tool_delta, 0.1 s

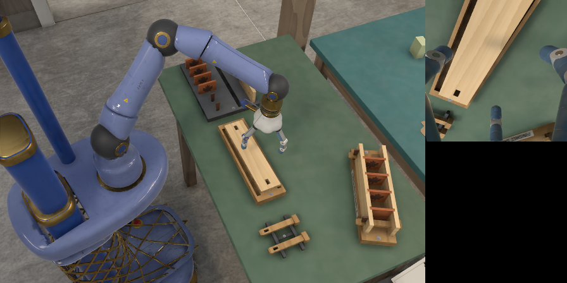R 150 1047 779, -5 100 4, 92 3 40, 119, tips 0 -68 147, 58 34 147, -59 34 147. Base. Camera 1153, -1 81 59, 100 1 0

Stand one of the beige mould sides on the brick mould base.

R501498502499499500500t500500500i500500500m500500500 B500500500
